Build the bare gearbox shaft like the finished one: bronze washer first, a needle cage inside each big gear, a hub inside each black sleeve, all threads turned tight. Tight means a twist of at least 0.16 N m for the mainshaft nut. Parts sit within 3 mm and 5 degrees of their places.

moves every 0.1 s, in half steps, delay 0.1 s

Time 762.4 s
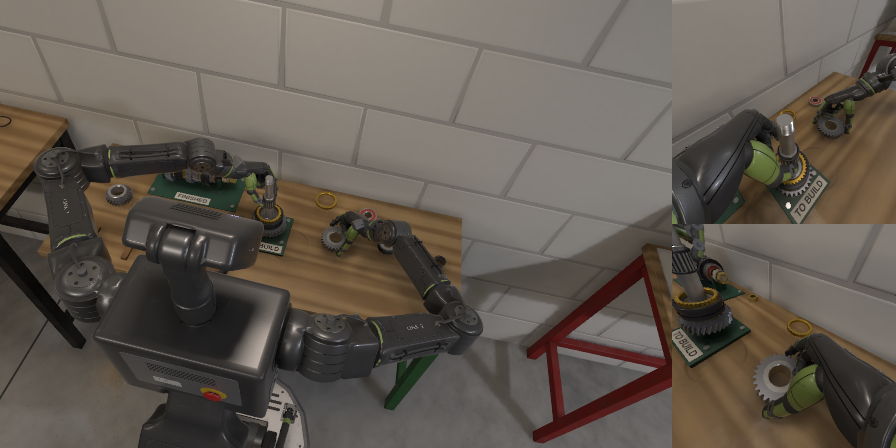C553 R529775443450586491480498598059t515496625i515597626m506544574r490540566l478539560e588723355 L479742451542586471442501419019t515477624i515432625m506456565r490458557l478459552e371703424

R500498498t500497500i500496500 L500546498
Ri500496500 L498538498
Ri500496500 L497526496e502510500
Rt500514502i501487501m500500499r500500499l500500499 L497512496
Rt501531501i502472499m500500497r500500497l501500497
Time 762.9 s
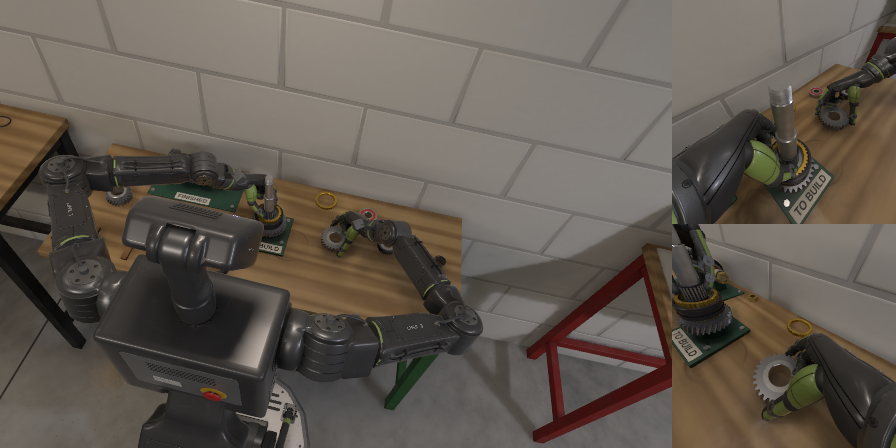C553 R529775443449586491480499598058t515495625i515592625m506544574r490540566l478539560e588723355 L479752451542586471442501419019t515477624i515432625m506456565r490458557l478459552e371708424

Rt502543497i503459495 L500498498
Rm500500497r500500497l501501497 L500498498
Rt502540496i503459493m500500497r500500497
Rt503540496m500500497r500500497l500500498
Rm500500497r500500497l500500498 Lt500494499i501506499
Lt500498500i500502500
Ri504461494m500500497r500501497l500501498 Lt500501500i500499500
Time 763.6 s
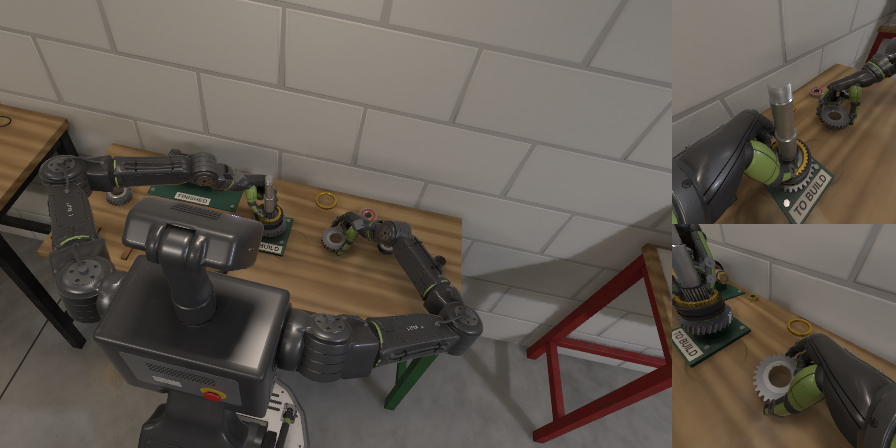C553 R529775443449586491480499598052t514499625i514589626m506544568r490540560l479540554e588723354 L479752451542586471442501419019t515477624i515431626m506456565r490458557l478459552e371708424

Lt500503500i500497500
Rm500500497l500501498 Lt500505500i500495500
Rr500501498 Lt500507500i500493500m500501504r500500503l500502502
Li500496500m500500506r500500504l501502503
Rm500501499r499501499 Lt500505500m500500506r500500504l500501505
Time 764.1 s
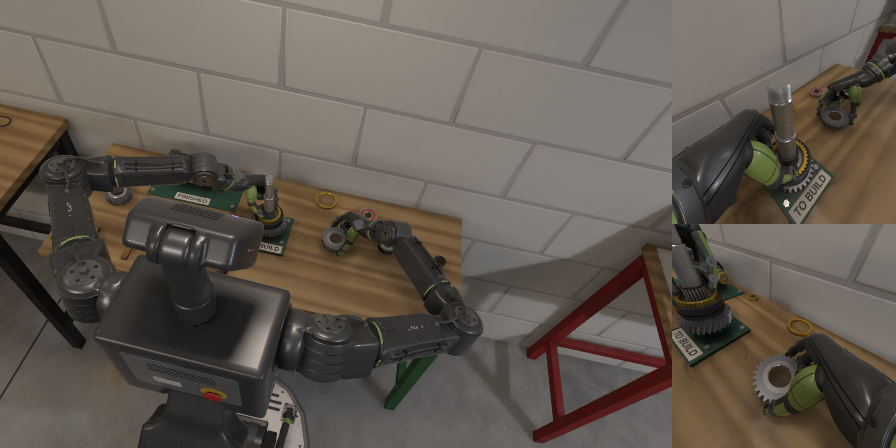C553 R529775443449586491480499598052t514499625i515589626m506544564r490541557l478541552e588723354 L479752451542586471442501419025t515481624i515425626m506456566r490458558l478460553e371708424

Lm500500505r500503504
Lm500500504r500502504l500500503
Lr500501503
Lm500500501r500500502l501500502
Lt500500499
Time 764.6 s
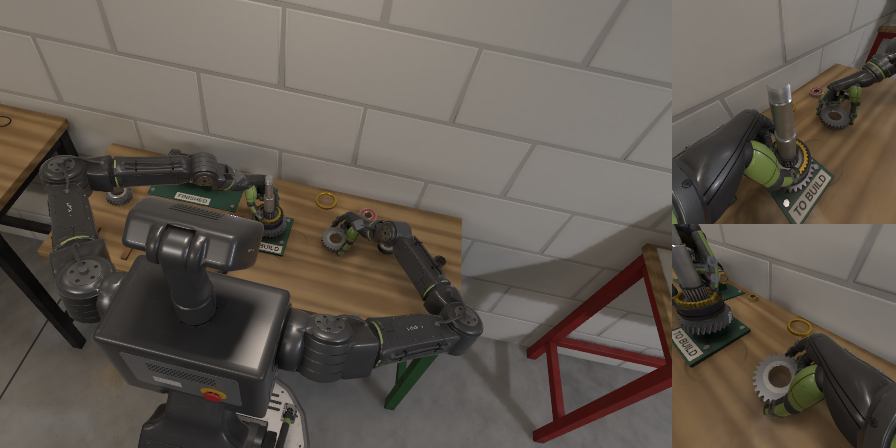C553 R529775443449586491480499598052t514499625i515589626m506545563r490542556l478541551e588723354 L479752451542586471442501419030t515485624i515424626m506456574r490460565l478461558e371708424

R498494498 L496496499
R498480498 L485490507t500498500
R498460498e505482503 L473478518
R492428502e507470505 L451464529
R486402501e507468505 L434456534t500505500i500494499
R472390502e503470514 L421462523500502500500t500508500i500491499
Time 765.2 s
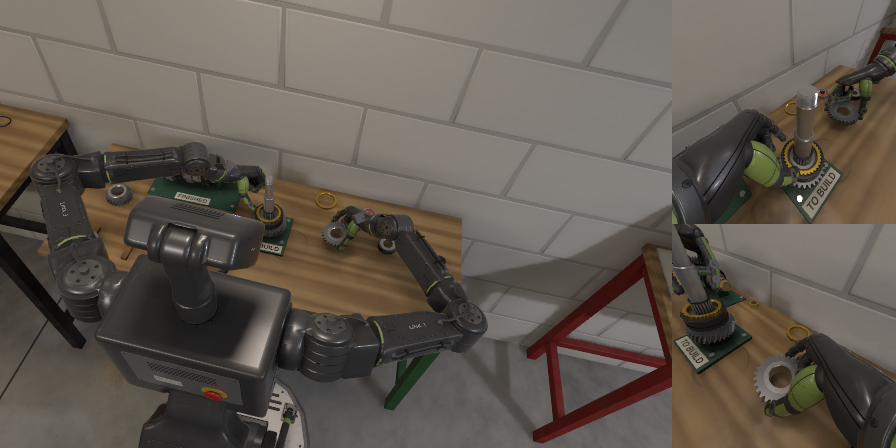C553 R528766443450586490480499598052t513500625i514590626m506545563r490542556l478541551e589719354 L472747456542586471442501419029t515484624i515423626m506456574r490460566l479461560e367706422

R462392504500498500500e499468525 L416478501
R452396506t506541497r500501499 L413498473500504500500i500496500
R448398505500498500500 L414514449
R446400505 L413522436500504500500
R446400505500498502500 L415524434500506500500
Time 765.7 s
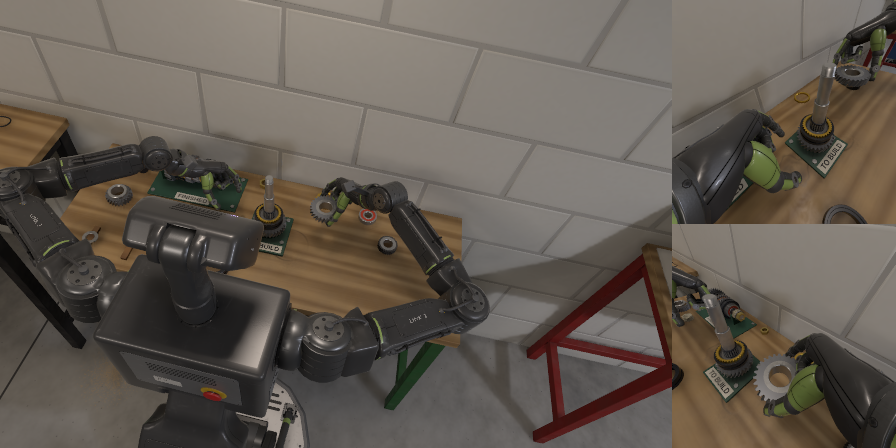C553 R517739445450586490479499598053t515499625i514590626m506545563r490542556l478541551e588711361 L450746451541586470440501420041t515491624i515414625m506456574r490460566l479461560e351705410

R448400505 L416526432
R448400507500498500500e478458550 L416526432498504500500
R446404507500498500500e472454553 L417526434498506500500
R440408506500496500500e466454554 L417526434
R430422507 L422530439500504500500
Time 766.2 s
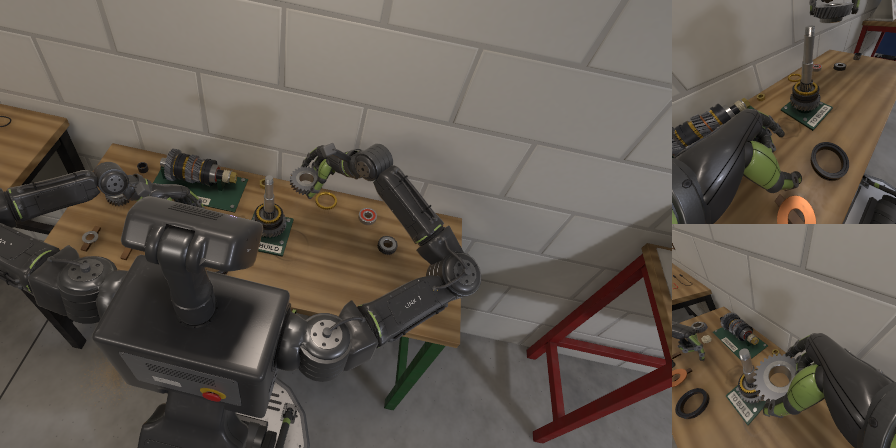C553 R503715447450586489477499597053t515499625i514590626m506545563r490542556l478541551e582702374 L427753433540586468437501423041t515491624i515414625m506456574r490460566l479461560e335704386

R422440508 L431534445500504500500
R422470510 L451544459500504500500
R430496509500498502500 L470550476
R452524506 L487546488
R474544503t503542496r500501500 L497534495
